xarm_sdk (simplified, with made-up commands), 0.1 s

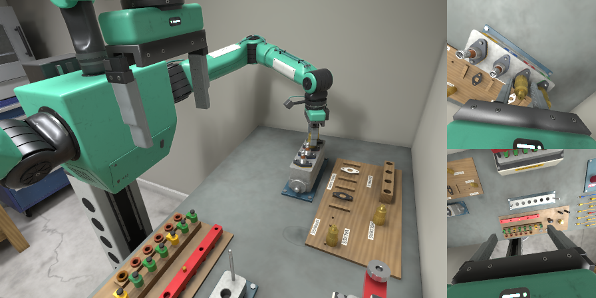R 465 -186 475, 0 0 -100, 0 -100 0, 110. L 522 421 144, 0 0 -100, -40 92 0, 40. Base. Camera 674 -411 592, -47 73 -50, 87 49 -9
right.set_servo_cartesian([464.7, -186.0, 474.8, 180.0, 0.1, 0.0])
right.set_gripper_position(850)
left.set_servo_cartesian([522.5, 420.7, 144.5, -179.7, 0.1, -156.6])
left.set_gripper_position(308)
base.move(0.0, 0.0, 0.0)

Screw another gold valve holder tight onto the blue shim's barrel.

right.set_servo_cartesian([464.7, -186.3, 474.4, 180.0, 0.1, 0.0])
left.set_servo_cartesian([522.3, 420.1, 171.7, -179.7, 0.1, -156.6])
base.move(0.2, -0.2, 0.0)
